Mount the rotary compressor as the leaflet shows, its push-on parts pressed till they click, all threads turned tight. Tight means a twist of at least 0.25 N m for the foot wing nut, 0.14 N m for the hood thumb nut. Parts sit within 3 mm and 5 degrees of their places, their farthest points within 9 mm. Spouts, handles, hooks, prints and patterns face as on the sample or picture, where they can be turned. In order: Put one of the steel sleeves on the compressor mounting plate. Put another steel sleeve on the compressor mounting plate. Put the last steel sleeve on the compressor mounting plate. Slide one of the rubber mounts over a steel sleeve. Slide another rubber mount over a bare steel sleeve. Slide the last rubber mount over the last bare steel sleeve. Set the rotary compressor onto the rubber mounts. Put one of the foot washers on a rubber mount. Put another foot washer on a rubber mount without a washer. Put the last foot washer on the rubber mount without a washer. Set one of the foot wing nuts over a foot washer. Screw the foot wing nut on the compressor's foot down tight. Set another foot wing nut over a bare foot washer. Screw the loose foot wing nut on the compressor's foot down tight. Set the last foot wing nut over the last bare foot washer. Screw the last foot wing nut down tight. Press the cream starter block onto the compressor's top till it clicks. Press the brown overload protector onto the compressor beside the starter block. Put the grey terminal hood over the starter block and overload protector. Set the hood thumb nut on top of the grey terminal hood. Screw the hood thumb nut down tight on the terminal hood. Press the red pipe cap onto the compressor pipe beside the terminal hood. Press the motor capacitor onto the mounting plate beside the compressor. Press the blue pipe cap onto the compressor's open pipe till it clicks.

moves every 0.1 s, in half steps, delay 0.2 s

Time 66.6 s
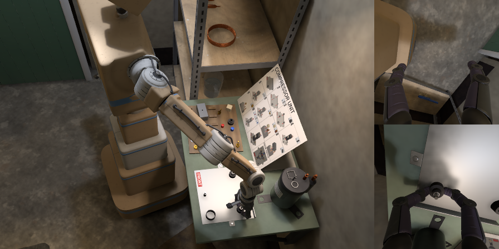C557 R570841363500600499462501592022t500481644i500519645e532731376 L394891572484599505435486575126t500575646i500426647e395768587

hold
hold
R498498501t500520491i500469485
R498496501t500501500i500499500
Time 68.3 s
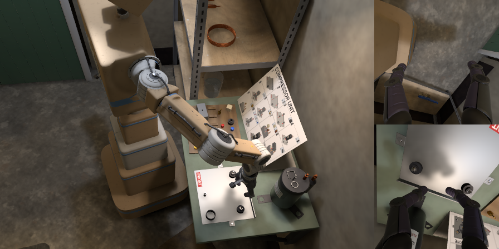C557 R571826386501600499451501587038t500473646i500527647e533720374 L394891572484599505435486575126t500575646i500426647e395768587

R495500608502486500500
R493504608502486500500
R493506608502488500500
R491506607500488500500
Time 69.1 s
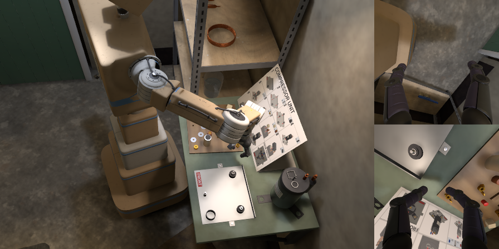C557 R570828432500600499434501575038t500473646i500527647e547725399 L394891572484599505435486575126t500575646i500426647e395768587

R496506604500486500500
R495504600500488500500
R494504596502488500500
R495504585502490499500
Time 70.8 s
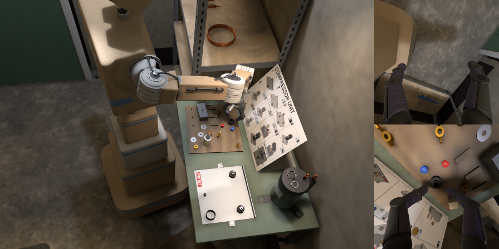C557 R569831476500600499421500561038t500473646i500527647e548731437 L394891573484599504435486575126t500575646i500426647e395768587

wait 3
R499510496
R498520493502500500500
R498526493
R499526496
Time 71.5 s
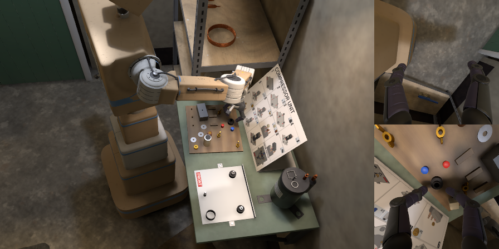C557 R569833475500600500421500561038t500473646i500527647e548732437 L394891573484599504435486575126t500575646i500426647e395768587

R498522500
R499516498
hold
hold
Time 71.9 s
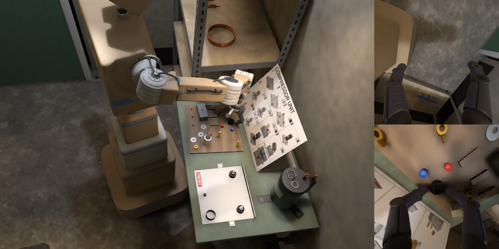C557 R569839475500600500421500561038t500473646i500527647e546736438 L394891573484599504435486575126t500575646i500426647e395768587

hold
Rt500505500i500494500
hold
Rt500505500i500494500
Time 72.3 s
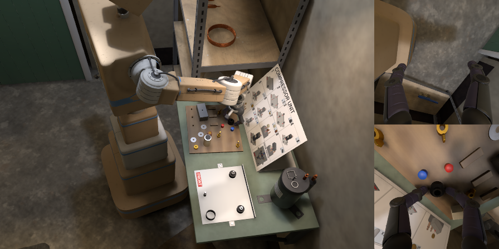C557 R569839475500600500421500561035t500474646i500526647e546736438 L394891573484599504435486575126t500575646i500426647e395768587

Rt500505500i500494499
Rt500502500i500496499
Rt500506498i500489496
Rt500511496i500482493
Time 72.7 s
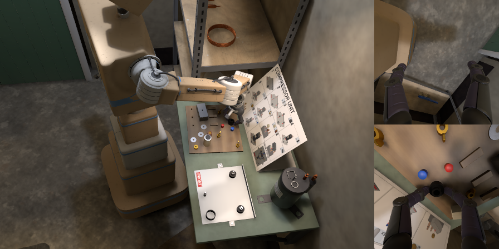C557 R569839475500600500421500561027t500478646i500522647e546736438 L394891573484599504435486575126t500575646i500426647e395768587

Rt500513495i500480492
R499492498t500513495
R499480498
R495468486
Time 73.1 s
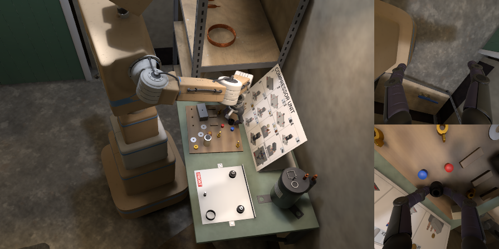C557 R569838475500600500421500561022t500480645i500519646e546736438 L394891573484599504435486575126t500575646i500426647e395768587

R487460464i500482494
R475460436e520464422
R465468411
R461478395
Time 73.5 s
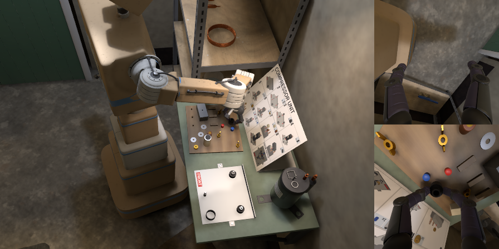C557 R565831466500600500421500561021t500480645i500518646e550730428 L394891573484599504435486575126t500575646i500426647e395768587

R459486393
R458488390
R457488392
R457486394
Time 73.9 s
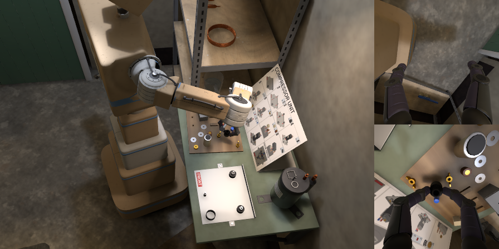C557 R557828443500600501421500561021t500480645i500518646e548726404 L394891572484599505435486575126t500575646i500426647e395768587

R457486392
R459486393
R457488392
R457488392500500500500
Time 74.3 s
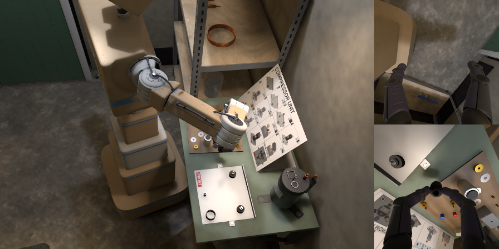C557 R550826424500600500421500561021t500480645i500518646e539722382 L394891572484599505435486575126t500575646i500426647e395768587

R457488392
R459490395
R460490399
R464490408
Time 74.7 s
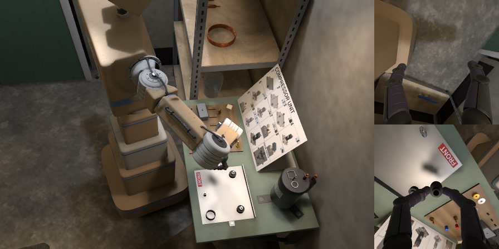C557 R541824401500600501421500561021t500480645i500518646e522719363 L394891572484599505435486575126t500575646i500426647e395768587

R469492420
R474494433
R480494448
R486494465
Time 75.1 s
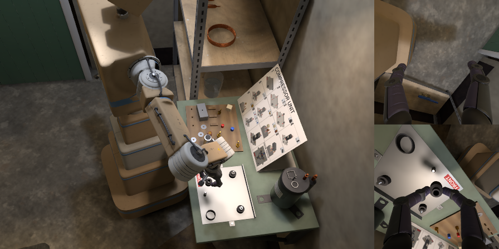C557 R534823383500600501421500561021t500480645i500518646e506715355 L394891572484599505435486575126t500575646i500426647e395768587

hold
hold
hold
hold
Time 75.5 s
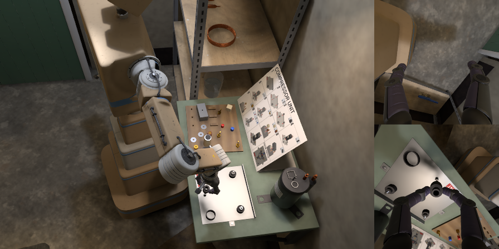C557 R532822378500600501421500561021t500480645i500518646e502714353 L394891572484599505435486575126t500575646i500426647e395768587

hold
R499498504
hold
hold
hold
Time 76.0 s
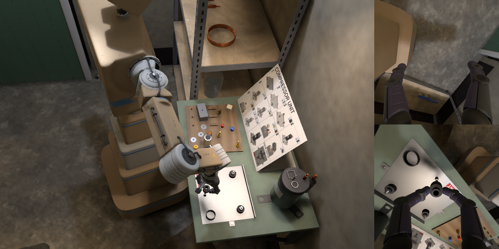C557 R533822379500600501421500561021t500480645i500518646e503714353 L394891572484599505435486575126t500575646i500426647e395768587

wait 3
R500514502
R499530504
R501540504
R499542504
R499534504
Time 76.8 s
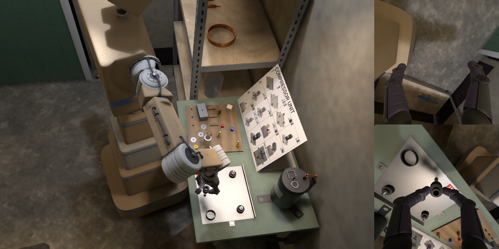C557 R532827379500600500421500561021t500480645i500518646e507716355 L394891572484599505435486575126t500575646i500426647e395768587

R500520502
R498512501
R498506501
R500504500
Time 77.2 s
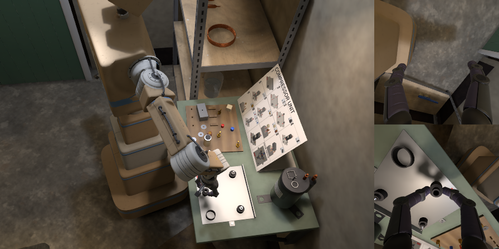C557 R533834380500600501421500561021t500480645i500518646e511718357 L394891572484599505435486575126t500575646i500426647e395768587

R498506500
R498506500
hold
hold
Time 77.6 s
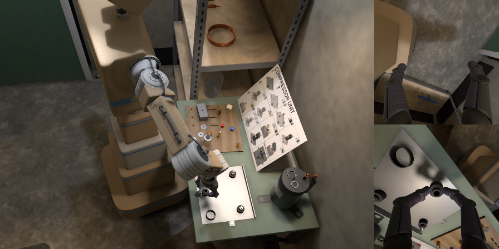C557 R533834380500600500421500561023t500480645i500519646e511718357 L394891572484599505435486575126t500575646i500426647e395768587

hold
hold
hold
R498498500
R498492500
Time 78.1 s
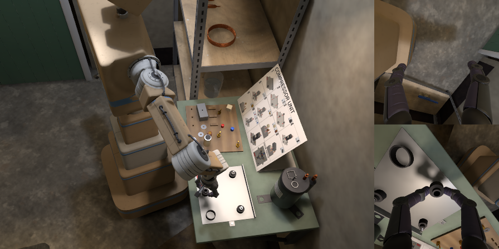C557 R533834380500600500421500561024t500480645i500520646e511718357 L394891572484599505435486575126t500575646i500426647e395768587

L500498500
hold
R498496500
hold
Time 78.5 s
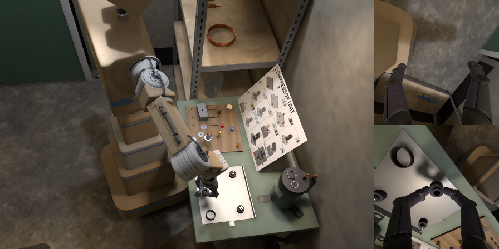C557 R533834379500600501421500561024t500479645i500520647e511718357 L394891572484599505435486575126t500575646i500426647e395768587

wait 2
R500500500
R502502500500500502500
R500504500
R500506502
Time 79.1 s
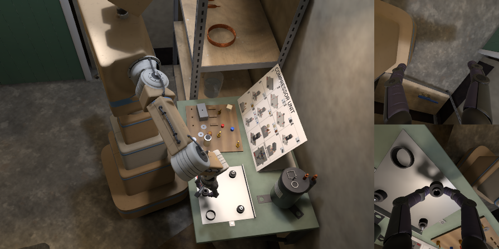C557 R533834379499600500421499561024t500479645i500520647e511718357 L394891572484599505435486575126t500575646i500426647e395768587

hold
hold
hold
R498510500t500523490i500467483
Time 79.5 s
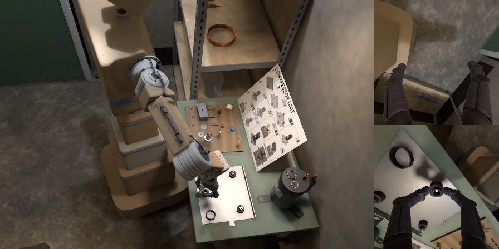C557 R533835379499600500421499561024t500479645i500520647e512719358 L394891572484599505435486575126t500575646i500426647e395768587

R498522500t500535481i500452467
R498526501t500538477i500448461
R498526501
R498524501
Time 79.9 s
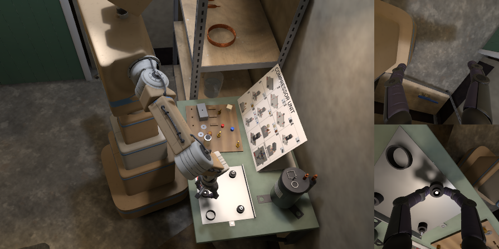C557 R533839379499600500421499561022t500480645i500519646e514720359 L394891572484599505435486575126t500575646i500426647e395768587

R498522501
R498518501
R498522501
R498522501
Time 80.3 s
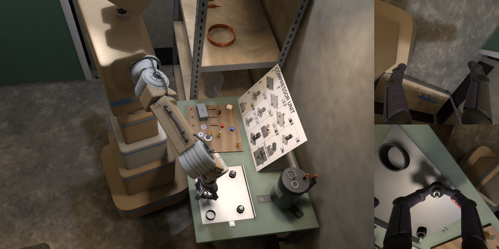C557 R533841379499600500421499561022t500481644i500519645e516722360 L394891573484599504435486575126t500575646i500426647e396768587

hold
R500510500
R500500500
R500500500
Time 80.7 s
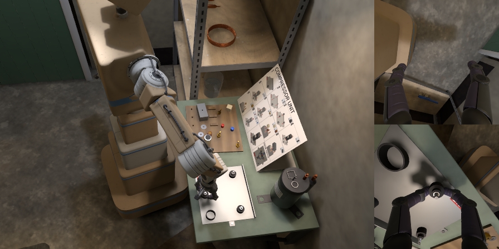C557 R533841379500600500421500561022t500480644i500519645e516722360 L394891573484599504435486575126t500575646i500426647e396768587

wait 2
R500500502t500529486i500457475
R500498502t500511496i500483494
R500498500t500499500i500501500
R500496500t500497500i500503500
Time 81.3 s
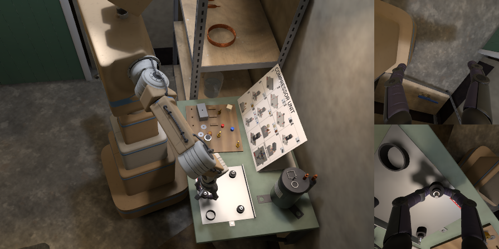C557 R533841379499600500421499561024t500479644i500520646e516722360 L394891572484599505435486575126t500575646i500426647e395768587

R500484500t500496500i500504500
R498470501t500482501i500518500
R498462501t500470501i500530500
R498458501t500463501i500536500
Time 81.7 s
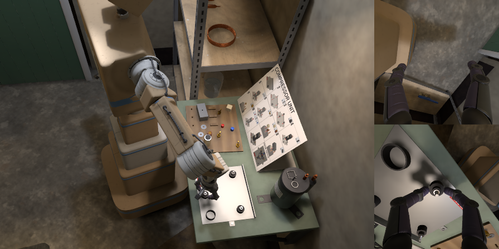C557 R533837379499600500421499561049t500466645i500531646e514720359 L394891572484599505435486575126t500575646i500426647e395768587

R500452502t500466500i500536500
R500450500
R498454500t500490499
R498462501t500497500
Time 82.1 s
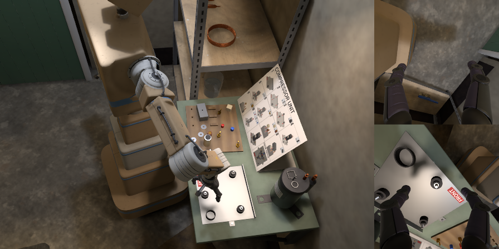C557 R533827379499600500421499561126t500427646i500572647e507716355 L394891572484599505435486575126t500575646i500426647e395768587

R500478502
hold
Rt500501500
hold
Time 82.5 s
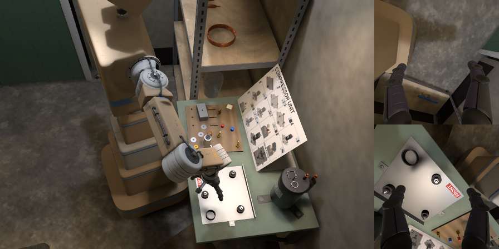C557 R533824379499600500421499561126t500425646i500573647e505715354 L394891572484599505435486575126t500575646i500426647e395768587

hold
B497498494
B491493483
B484488471
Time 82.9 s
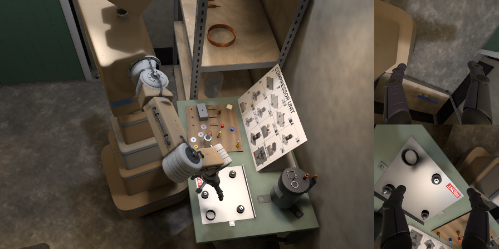C557 R532824379499600500421499562126t500426646i500573647e504715353 L394891572484599505436486575126t500575646i500426647e396768587

B478484459
B473481449
B467477440
B463474432
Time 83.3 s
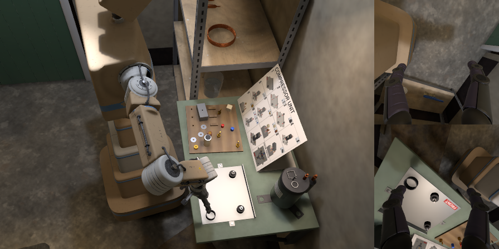C557 R514824361499600500429499570126t500426646i500573647e482715339 L398891569484599506444486582126t500575646i500426647e401768583

B459473426
B457472422
B457471422
R499496504 B456470420
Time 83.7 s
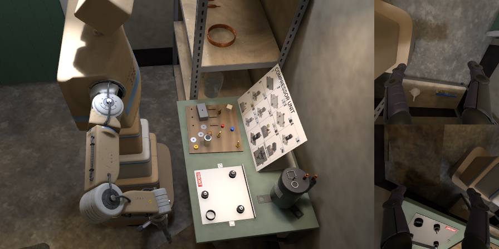C557 R467824330499600501448499585126t500426646i500573647e439715319 L406891560486599510466486593126t500575646i500426647e411768575

B458472423
B460473426
B464475433
B468478442
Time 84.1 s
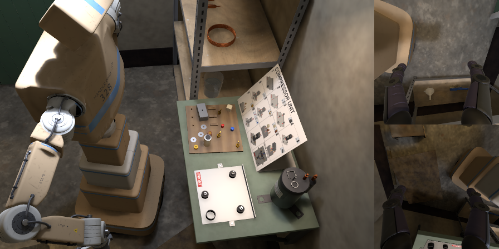C557 R425824314500600501466499594126t500426646i500573647e388715308 L410891552489599513485486598126t500575646i500426647e419768563

B472481450
B478485460
B486490472
B492494484
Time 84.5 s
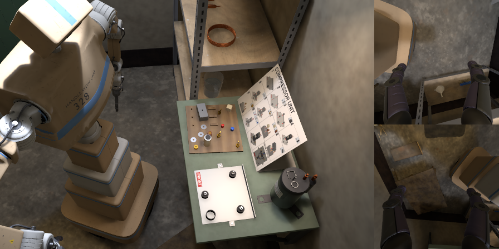C557 R388824308500600501481499598126t500426646i500573647e353715308 L412891545491599514501486599126t500575646i500426647e423768555

hold
hold
hold
hold
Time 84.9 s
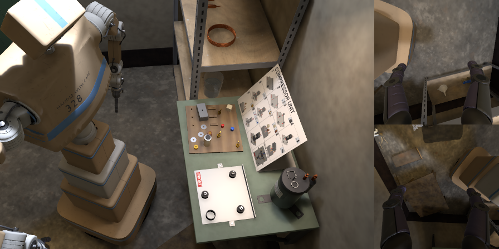C557 R385824308500600501483499599126t500426646i500573647e347715308 L413891544491599514503486599126t500575646i500426647e424768553

hold
R500500502 L500500502
R500506502e502506499 L500508502e496510501
R500518502e502516499 L500520500e494520500
